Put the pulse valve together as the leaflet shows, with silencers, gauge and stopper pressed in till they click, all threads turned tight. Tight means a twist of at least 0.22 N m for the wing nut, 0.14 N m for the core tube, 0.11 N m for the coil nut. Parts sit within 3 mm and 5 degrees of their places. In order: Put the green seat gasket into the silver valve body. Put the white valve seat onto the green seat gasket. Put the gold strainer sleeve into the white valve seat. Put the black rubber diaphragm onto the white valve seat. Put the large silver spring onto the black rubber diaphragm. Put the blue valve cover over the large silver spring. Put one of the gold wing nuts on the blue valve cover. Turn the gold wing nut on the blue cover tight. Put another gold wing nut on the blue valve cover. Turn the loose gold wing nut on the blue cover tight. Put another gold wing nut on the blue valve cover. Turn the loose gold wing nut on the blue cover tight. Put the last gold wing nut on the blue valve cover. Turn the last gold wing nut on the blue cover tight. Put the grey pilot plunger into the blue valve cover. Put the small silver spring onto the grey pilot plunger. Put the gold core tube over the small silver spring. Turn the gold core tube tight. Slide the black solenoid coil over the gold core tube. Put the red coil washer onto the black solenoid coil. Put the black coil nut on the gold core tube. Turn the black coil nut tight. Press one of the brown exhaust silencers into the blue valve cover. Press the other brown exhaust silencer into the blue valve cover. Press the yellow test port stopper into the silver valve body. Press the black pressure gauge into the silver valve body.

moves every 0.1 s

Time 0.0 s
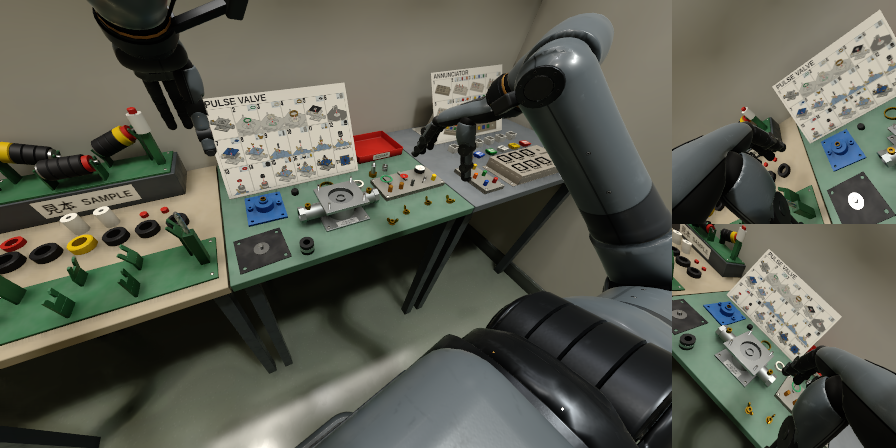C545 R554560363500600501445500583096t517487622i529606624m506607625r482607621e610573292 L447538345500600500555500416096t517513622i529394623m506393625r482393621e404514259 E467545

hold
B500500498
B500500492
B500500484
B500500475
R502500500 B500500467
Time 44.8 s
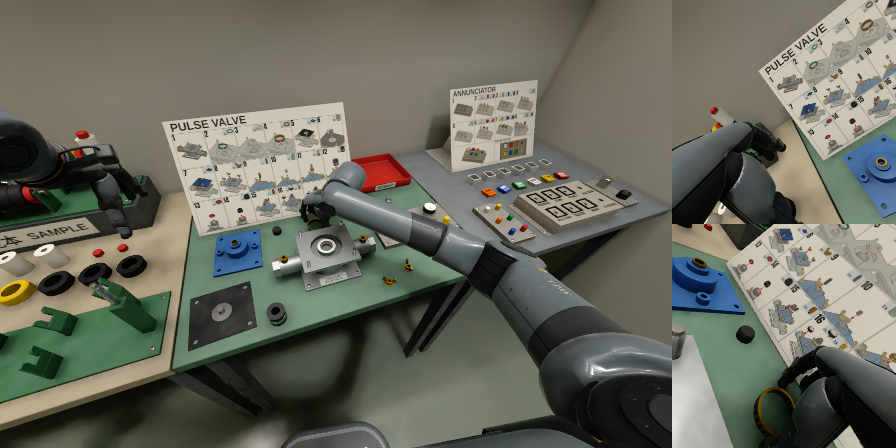C545 R485625385500600501425500566035t517511624i527582625m506543574r487540566e572583312 L403573337500600500540500408096t517513622i529394623m506393625r482393621e377525232 E492545

Rt500499500i500498500
Rt500502500i500497500r500500499
Rt500508499i499492499m500500497r500500497
Rt501515498i499486498
Rm500500497r500500497
Rt502515498i499485497m500500497r500500497
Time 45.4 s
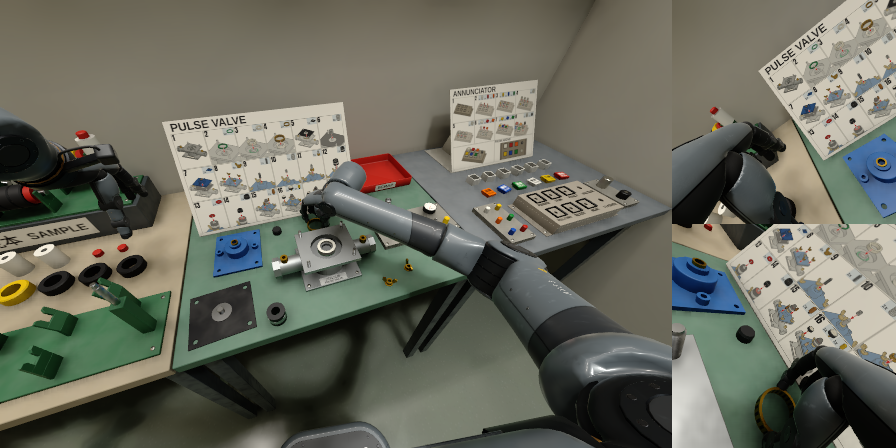C545 R485625385500600501425500566030t516515623i526579625m506543572r487540563e572583312 L403573337500600500540500408096t517513622i529394623m506393625r482393621e377525232 E492545

Rm500500497r500500497
Rm500500497r500500497
Rt502515498m500500497r500500497
hold
R500499500m500500497r500501498
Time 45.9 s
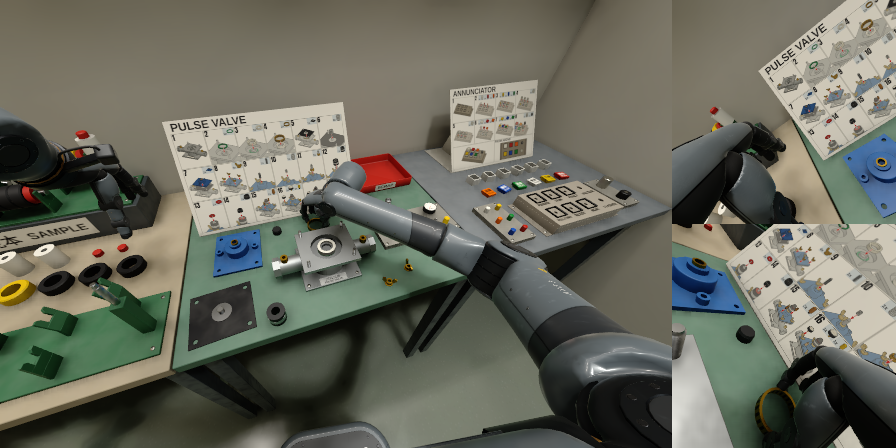C545 R485625385500600501425500566030t516514623i526578625m506544567r487540559e572583312 L403573337500600500540500408096t517513622i529394623m506393625r482393621e377525232 E492545

R500496500
R501490497500500501500
R503482492t503515498m500501498r500501499
R504473487501500502500
R505465484
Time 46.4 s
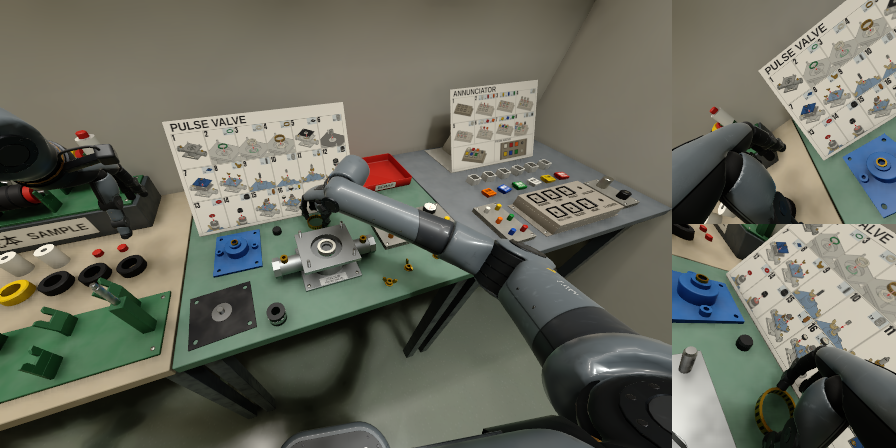C545 R485618382498600502425498566030t516514623i526578625m506544564r487542557e576582311 L403573337500600500540500408096t517513622i529394623m506393625r482393621e377525232 E492545

R507460479501500502500r500501499
R508459476501500502500
R509466471501500502500
R511477463501500502500
R512493459500500502500
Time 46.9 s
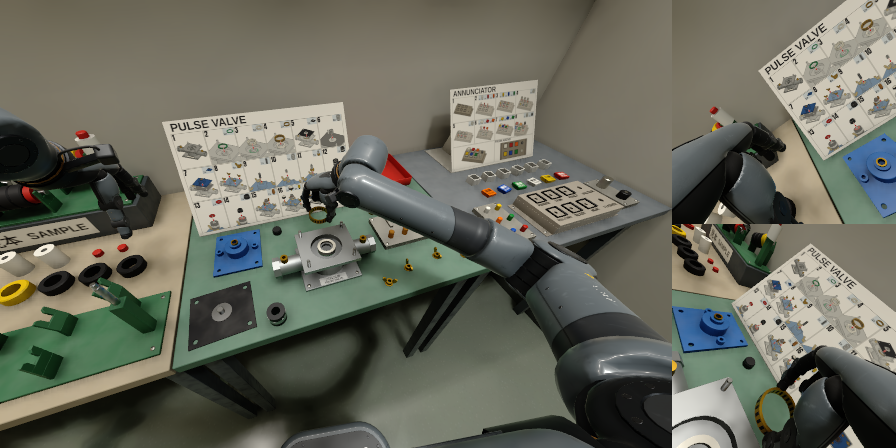C545 R490600367495600505425493566030t516514623i526578625m506545564r486543556e587580307 L403573337500600500540500408096t517513622i529394623m506393625r482393621e377525232 E492545

R512508460500500502500e526508478
R510517465500500502500e523509478
R508516473501500502500
R505511483
R502505492 L500500500
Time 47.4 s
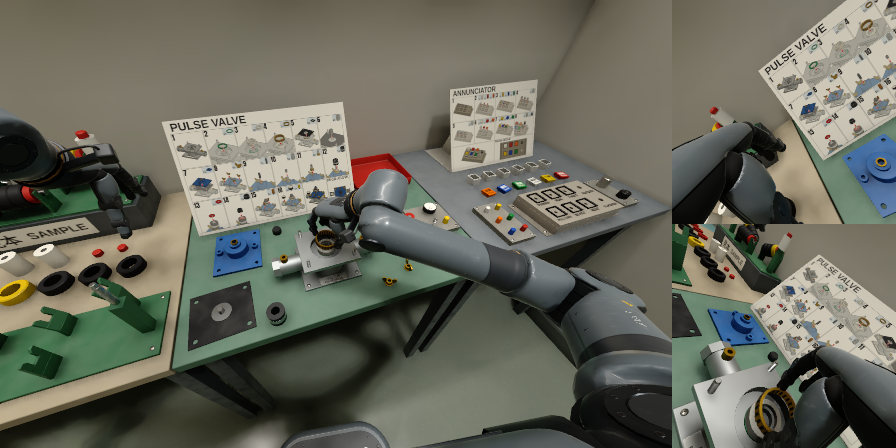C545 R495605351491599506425489566030t516514623i526578625m506545564r486543556e598584297 L403573337500600500540500408096t517513622i529394623m506393625r482393621e377525232 E492545

R500501498
hold
hold
R500501499
R501502498500500499500
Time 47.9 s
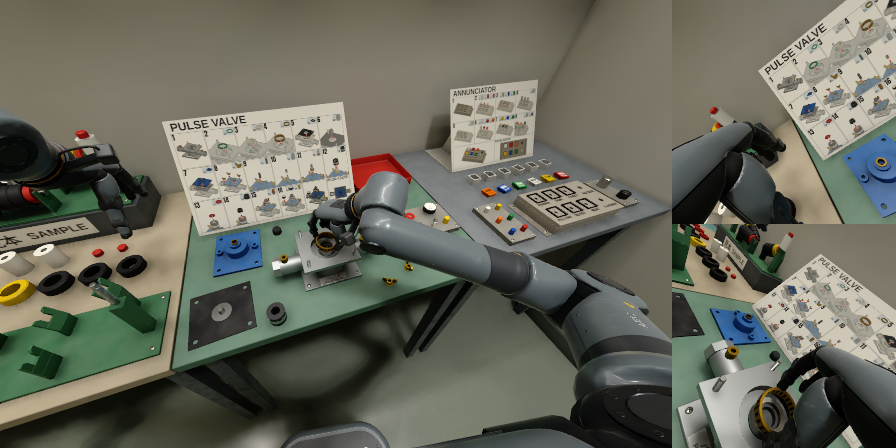C545 R495606351491599506425489566030t516514623i526578625m506545564r486543556e598584297 L403573337500600500540500408096t517513622i529394623m506393625r482393621e377525232 E492545

R501504498t504515498
R501504499
R500503500
R499502500
R499501501
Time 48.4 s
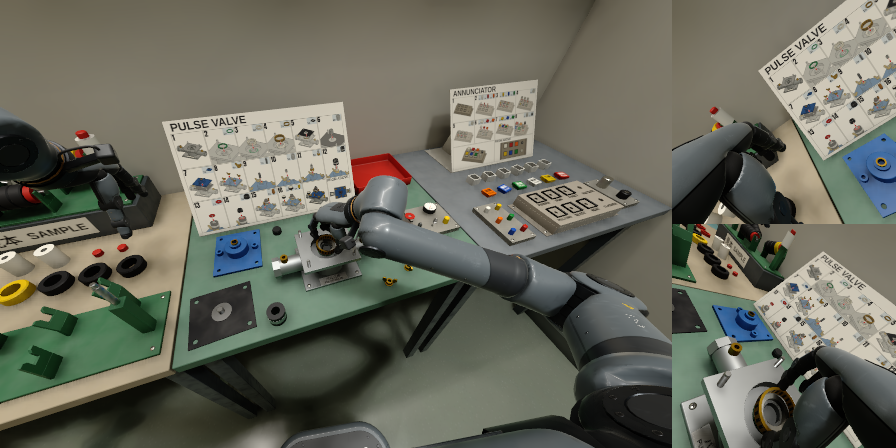C545 R495608350492600506425490566030t518514623i526578625m506545564r486543556e598585296 L403573337500600500540500408096t517513622i529394623m506393625r482393621e377525232 E492545

R499501501500500499500
R499501501499500498500
R498501500498500497500
R498502500497500496500
R499503500497500494500
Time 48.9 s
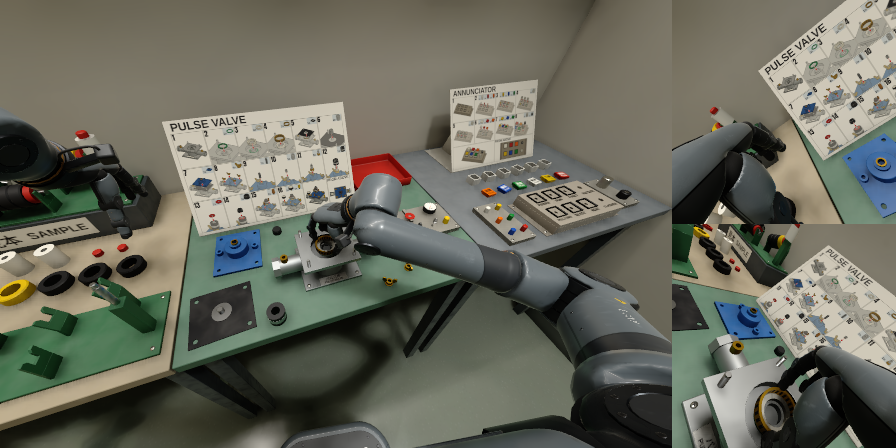C545 R495609350496600503425495566030t518514623i526578625m506545564r486543556e596584299 L403573337500600500540500408096t517513622i529394623m506393625r482393621e377525232 E492545

R499503501498500495500
hold
hold
R501500499
hold
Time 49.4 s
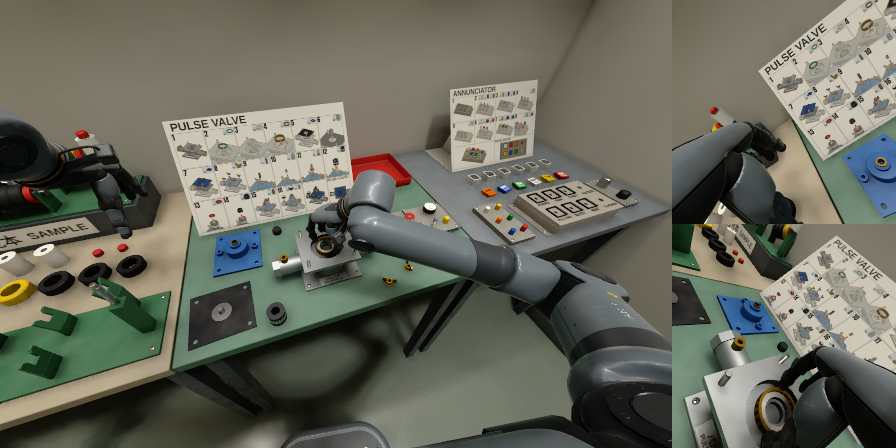C545 R494609350501600502425500566030t518514623i526578625m506545564r486543556e594583301 L403573337500600500540500408096t517513622i529394623m506393625r482393621e377525232 E492545

Rt500508499i499493499
Rt500499500i500499500
R500499500i500501500
R500498500t500498500i500501500
R500494500t500497500i500502500
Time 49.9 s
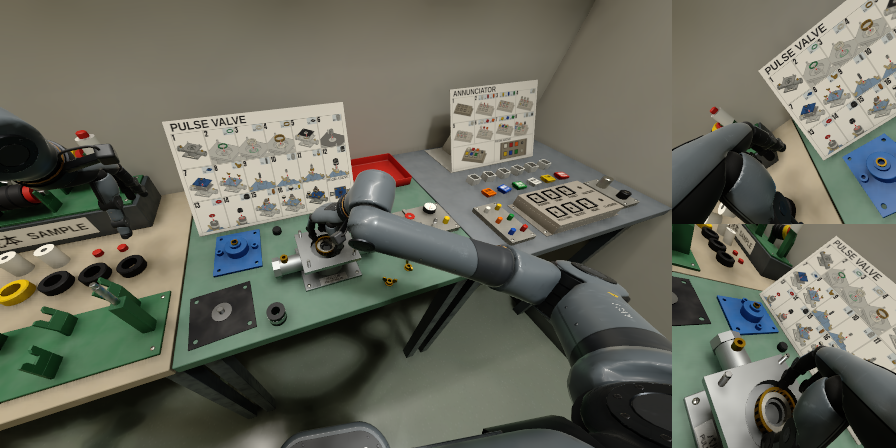C545 R495609351501600502425500566032t517513623i527580625m506545564r486543556e594583301 L403573337500600500540500408096t517513622i529394623m506393625r482393621e377525232 E492545

R500486500t500497500i500503500
R500479500t500493500i500506500m500499504r500499504
R500476500t500495500m500499507r500499505
R500481500i500503500m500499509r500499505
R500490500m500500506r500499506
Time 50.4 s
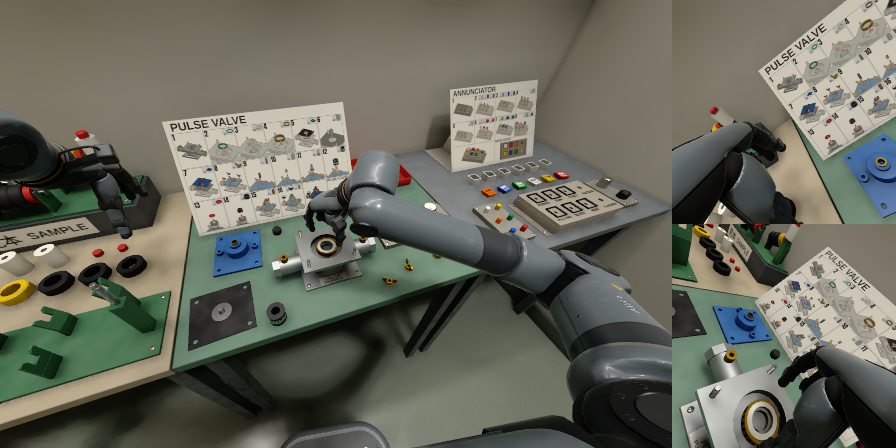C545 R495600351501600502425499566041t517507623i527586625m506543570r487541561e593580304 L403573337500600500540500408096t517513622i529394623m506393625r482393621e377525232 E492545

Rm500500504r500499505
Rm500501502r500499504
hold
R497495498500499500500t500505500i500494500m500500501r500500501
R492486495t500511500i499488500m500500501
